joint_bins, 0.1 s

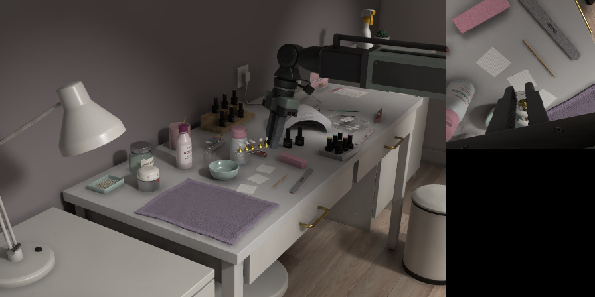R joints -1 99 12 -84 -64, 695 64 106, 10 21 -97, -90 43 0, 16. Torso joints 605. Camera -47 1411 709, 52 -77 -38, -83 -56 0

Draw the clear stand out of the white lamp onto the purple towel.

121 135 128 127 124 24 127
